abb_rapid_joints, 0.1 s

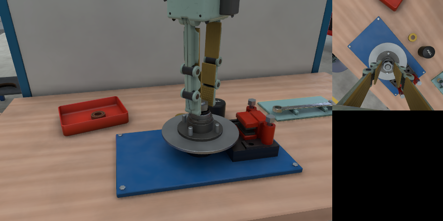R joints 36 38 102 0 40 103, 651 -457 140, 0 0 -100, 65 -76 0, 42. Torso joints 145. Camera 144 -305 372, 89 -14 -44, -16 -99 -3
MoveAbsJ [36.4,37.7,102.1,0.2,40.2,102.8], vmax, fine, tool0;
g_MoveTo 42.3;
Set_torso [144.6];

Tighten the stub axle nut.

MoveAbsJ [36.4,37.7,102.1,0.1,40.2,82.3], vmax, fine, tool0;
g_MoveTo 42.4;
